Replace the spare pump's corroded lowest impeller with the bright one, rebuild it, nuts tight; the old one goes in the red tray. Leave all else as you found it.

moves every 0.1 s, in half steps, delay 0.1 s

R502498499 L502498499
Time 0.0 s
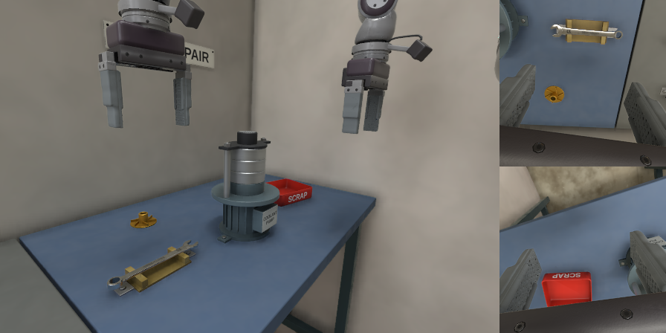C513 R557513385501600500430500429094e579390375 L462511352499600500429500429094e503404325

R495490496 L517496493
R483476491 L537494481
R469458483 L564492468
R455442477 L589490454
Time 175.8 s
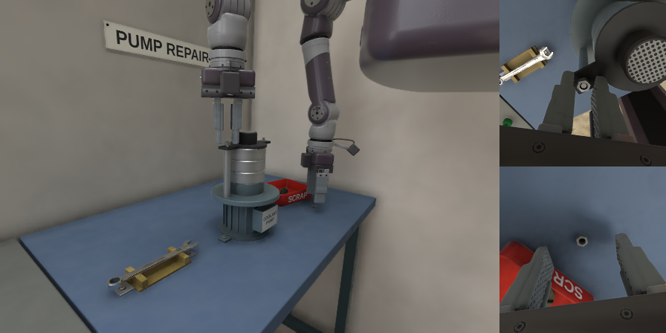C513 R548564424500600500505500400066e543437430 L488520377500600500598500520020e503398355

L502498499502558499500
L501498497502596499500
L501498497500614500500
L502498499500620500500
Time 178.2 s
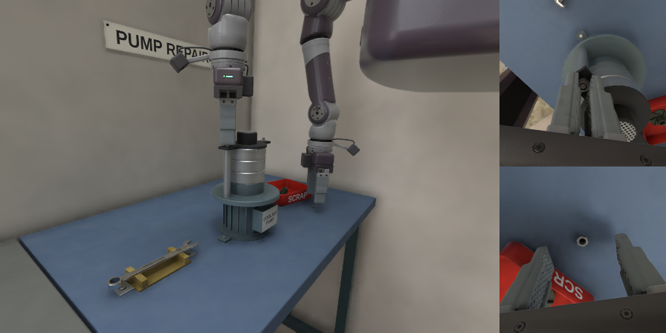C513 R548564424500600500505500400066e543437430 L489520377500600500503500600011e504398355

L501498497500570500500
hold
L501498497500504500500
hold
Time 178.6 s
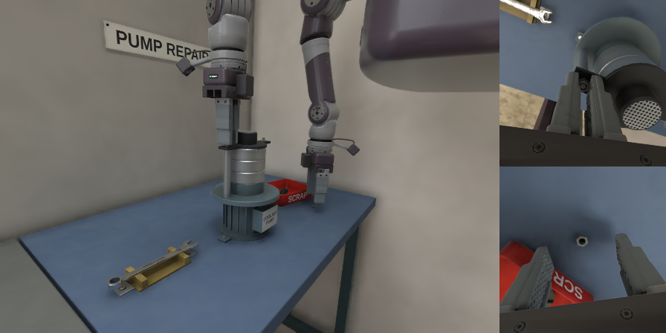C513 R548564424500600500505500400066e543437430 L489520377500600500544500590011e504398355

hold
L499498498500450500510
L499498498500400500509
L501500497500382500500
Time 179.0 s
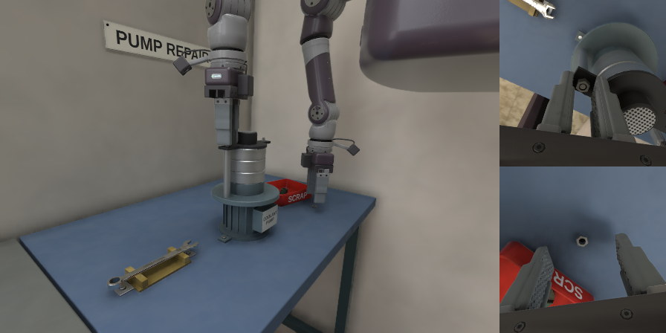C513 R548564424500600500505500400066e543437430 L488520377500600500521500598021e504398354

L501500497498382501500
L501498497498380501500
L502498499500380500500
L502498499500380500500
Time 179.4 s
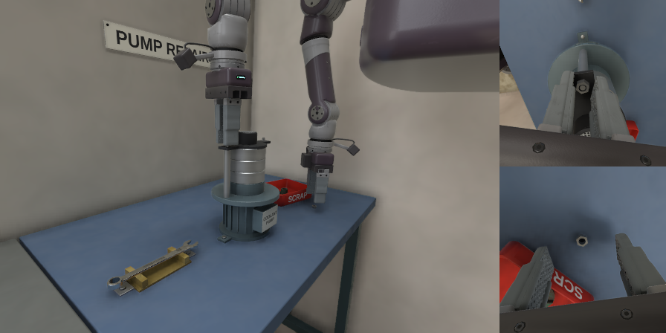C513 R548564424500600500505500400066e543437430 L488520377500600500437500578020e504399354

L501498497498380501500
L501498497498380501500
L502500499500380500500
L502498499500378500500
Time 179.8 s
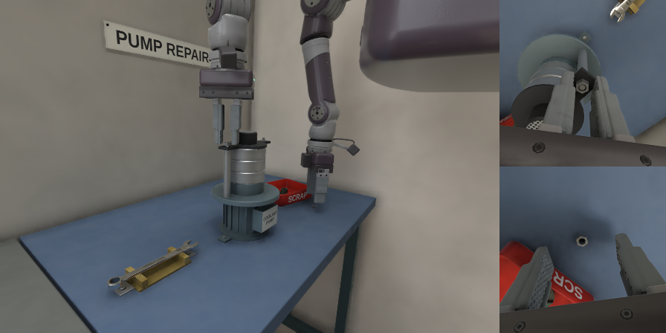C513 R548564424500600500505500400066e543437430 L488520377500600500400500500020e504399354

L501498497500378500500
L501498497500380500500
L501500497500380500500
L501498497500380500500
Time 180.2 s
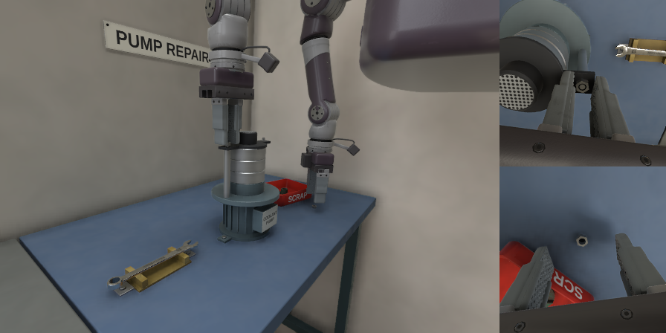C513 R548564424500600500505500400066e543437430 L488520377500600500438500421020e504399354

L501498497500380500500
L502498499500380500500
L502500499498380501500
L502498499498380501500
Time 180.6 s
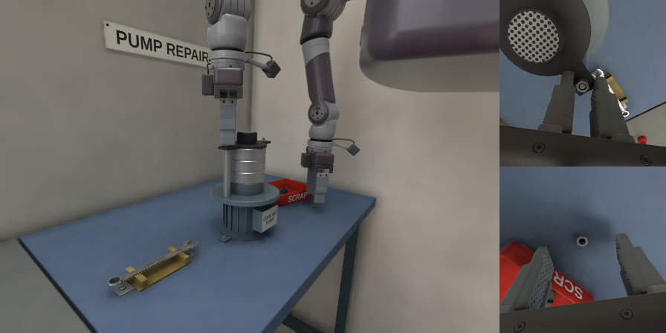C513 R548564424500600500505500400066e543437430 L488520377500600500523500403020e504399354

L501498497500380500500
L501498497501380502500
L501498497501380502500
L502498499500380500500
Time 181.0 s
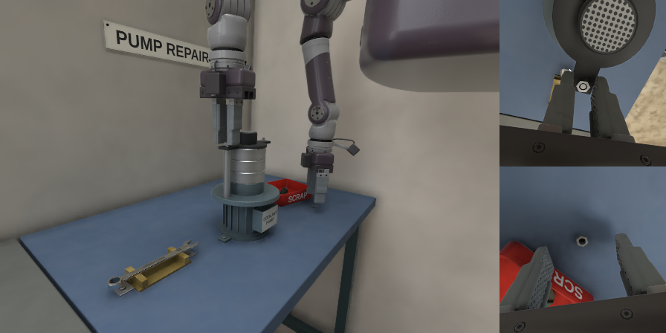C513 R548564424500600500505500400066e543437430 L488520377500600500590500457020e504399354

L501500497500388500500
L501500497500430500500
L501498497500474500500
hold
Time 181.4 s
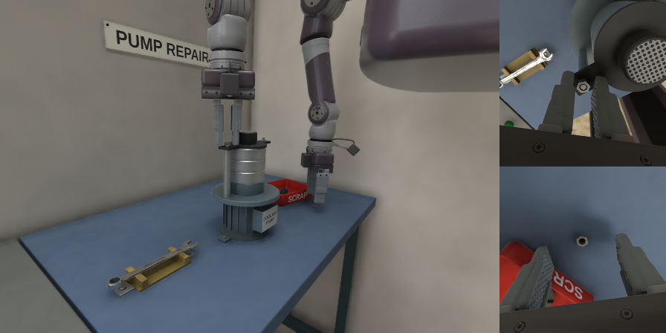C513 R548564424500600500505500400066e543437430 L488520377500600500598500520020e504399354

L502498499
L502498499500502500488
L502498499500506500500
L501498497500518500500
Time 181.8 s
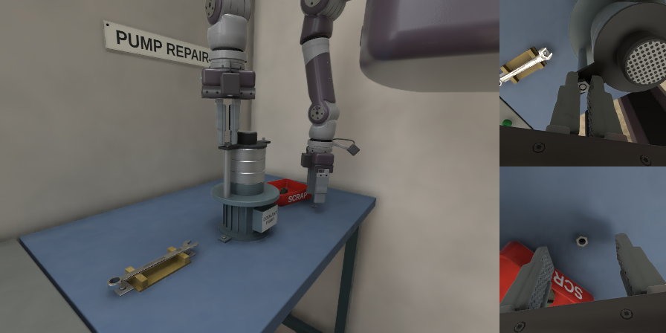C513 R548564424500600500505500400066e543437430 L489520377500600500598500520012e504399354

L501500497500558500500
L501500497500598500500
L501500497502616499500
L501500497502618499500
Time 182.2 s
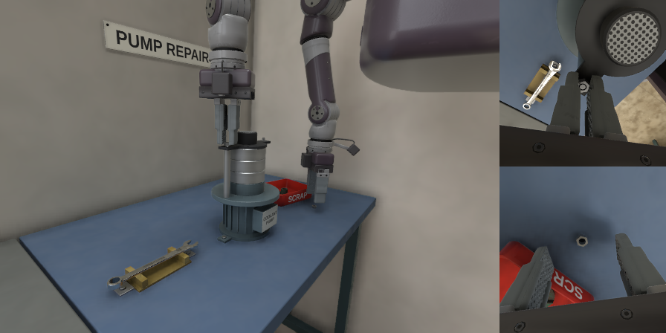C513 R548564424500600500505500400066e543437430 L489520377500600500595500469012e504399354

L501500497500618500500
L501500497500618500500
L501500497500618500500
L501500497502618499500
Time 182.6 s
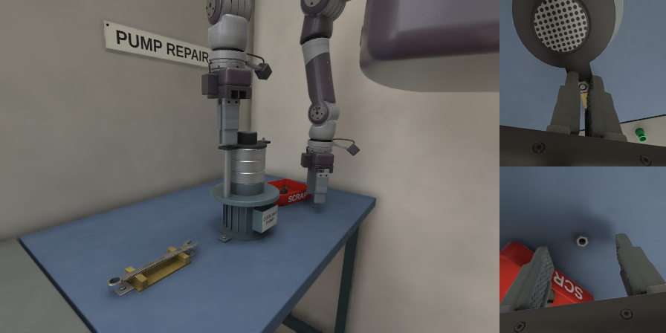C513 R548564424500600500505500400066e543437430 L489520377500600500536500407012e504399354

L501500497502618499500
L501500497500620500500
L501500497500620500500
L501500497500620500500
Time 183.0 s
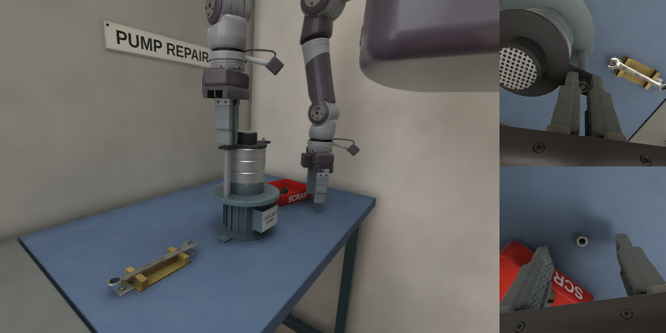C513 R548564424500600500505500400066e543437430 L489520377500600500451500413012e504399354

L501500497500618500500
L501500497500618500500
L501500497502618499500
L501500497502620499500
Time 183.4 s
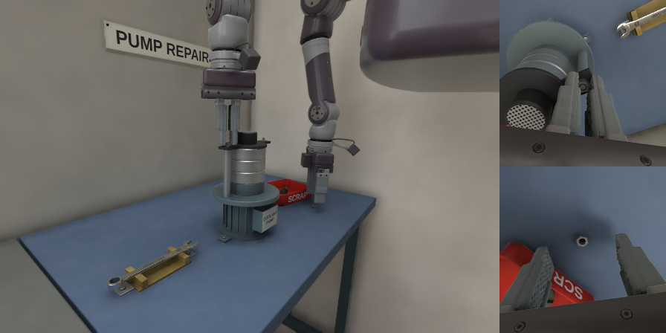C513 R548564424500600500505500400066e543437430 L489520377500600500401500483012e504399354

L501500497502620499500
L501500497502618499500
L501500497500618500500
L501500497500618500500
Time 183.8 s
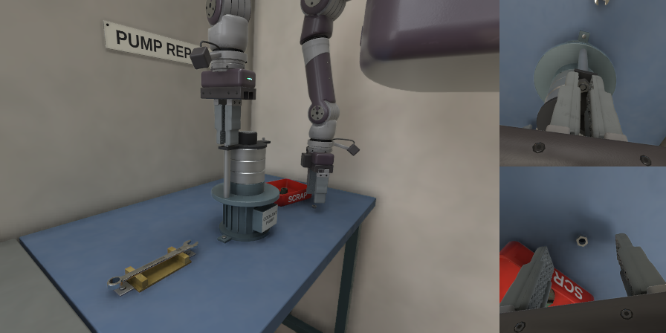C513 R548564424500600500505500400066e543437430 L489520377500600500425500566012e504399354

L501500497500618500500
L501500497500618500500
L501500497502620499500
L501500497502612499500
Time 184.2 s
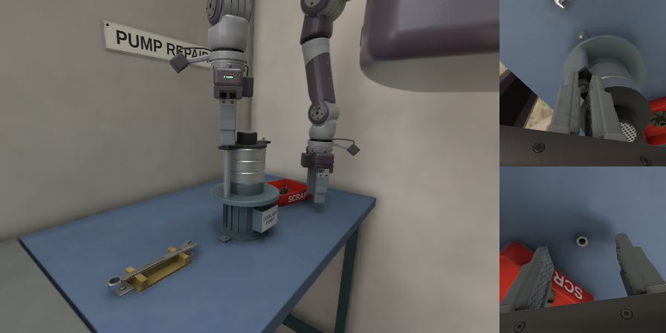C513 R548564424500600500505500400066e543437430 L489520377500600500503500600012e504399354

L501500497500570500500
hold
L501498497500504500500
hold
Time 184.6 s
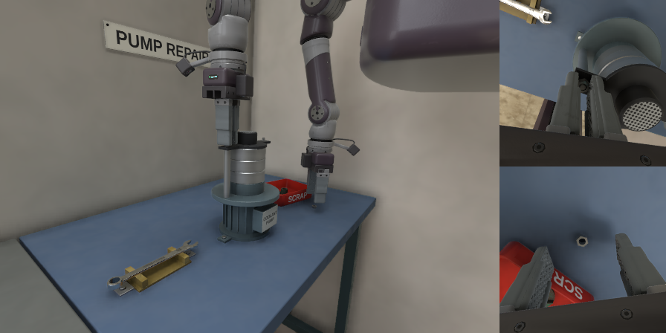C513 R548564424500600500505500400066e543437430 L489520377500600500544500590012e504399354

hold
L501498497500450500510
L501500497500402500509
L501500497500382500500
L502498499498380501500
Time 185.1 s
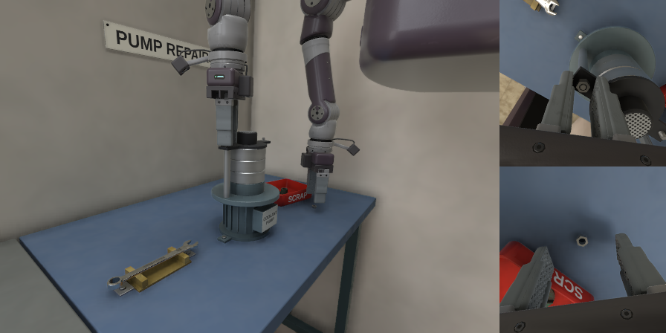C513 R548564424500600500505500400066e543437430 L489520377500600500510500599021e504399354

L502498499498380501500
L500498500500380500500
L501498497500380500500
L501498497498380501500
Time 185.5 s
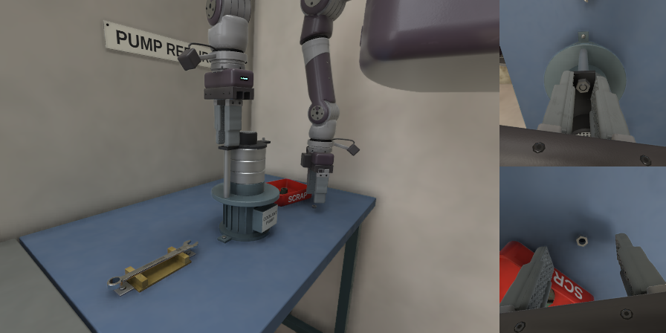C513 R548564424500600500505500400066e543437430 L489520377500600500429500570021e504399354

L501498497498380501500
L502500499500380500500
L502500499500380500500
L501498497500380500500
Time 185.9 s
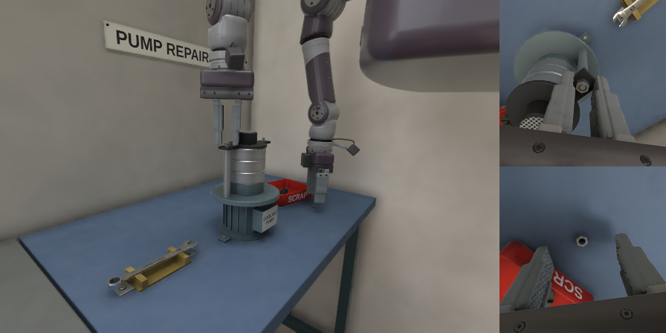C513 R548564424500600500505500400066e543437430 L489520377500600500401500488021e504399354

L501498497500380500500
L501498497500380500500
L502498499500380500500
L502498499498380501500
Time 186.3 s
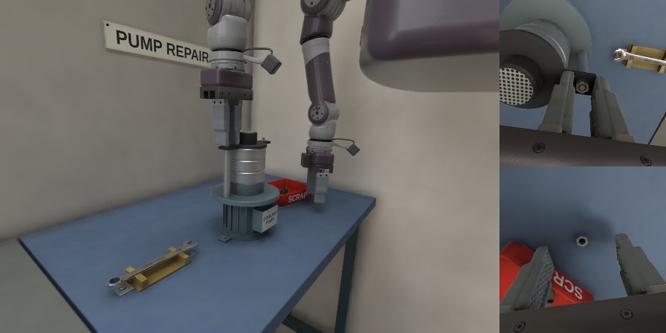C513 R548564424500600500505500400066e543437430 L489520377500600500447500415021e504399354

L501498497498380501500
L501500497500380500500
L501500497501380502500
L501498497501380502500
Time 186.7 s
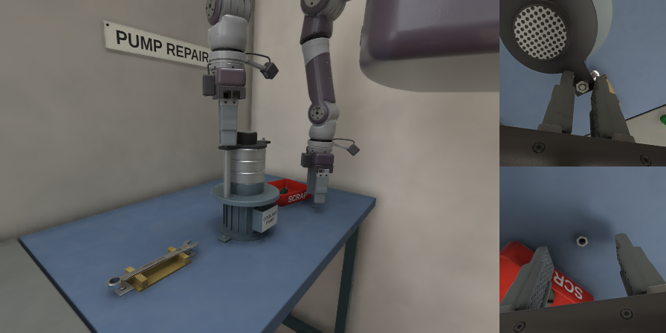C513 R548564424500600500505500400066e543437430 L489520377500600500533500406021e504399354

L502498499500380500500
L502498499500380500500
L502498499500380500500
L501498497500388500500
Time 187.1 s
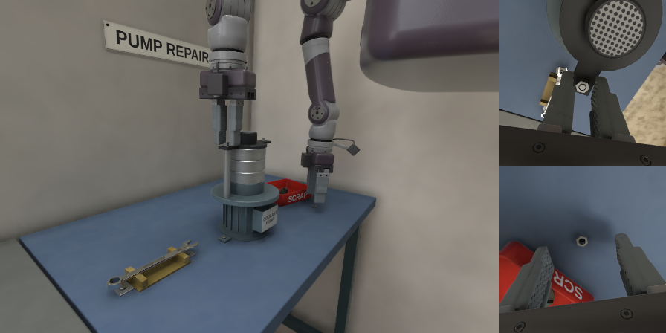C513 R548564424500600500505500400066e543437430 L489520377500600500595500467021e504399354

L501498497500430500500
hold
L502500499500496500500
hold
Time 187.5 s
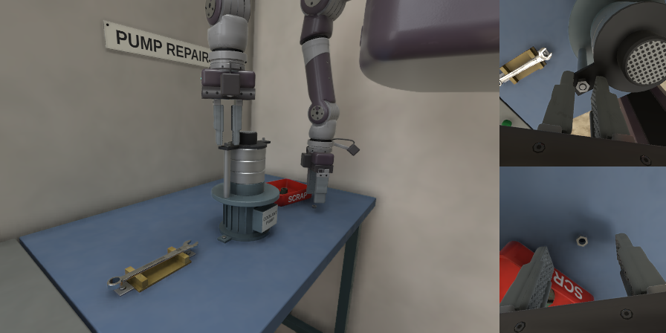C513 R548564424500600500505500400066e543437430 L489520377500600500598500520021e504399354

hold
L501498497501508502488
L501498497501520502500
L501498497500558500500
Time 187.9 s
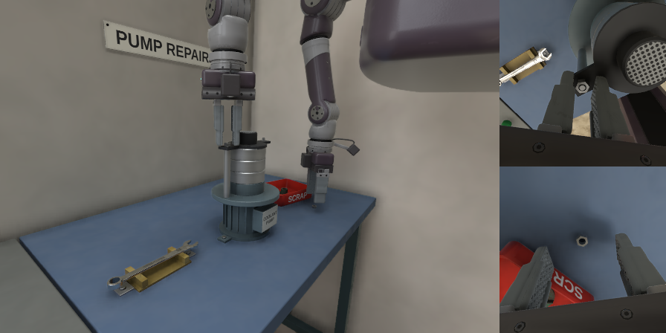C513 R548564424500600500505500400066e543437430 L489520377500600500598500519019e504399354

L501498497500596500500
L501498497500614500500
L501498497500618500496
L501498497500620500500
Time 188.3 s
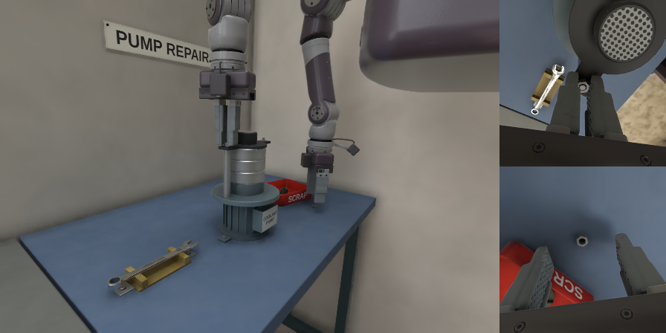C513 R548564424500600500505500400066e543437430 L489520377500600500591500459012e504399354

L501498497500620500500
L501498497500618500500
L501498497500618500500
L501498497500618500500
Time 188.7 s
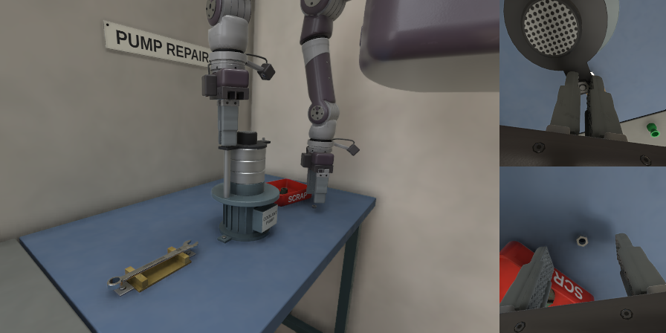C513 R548564424500600500505500400066e543437430 L489520377500600500526500403012e504399354

L501498497502620499500
L501498497502620499500
L501498497500618500500
L501498497500618500500
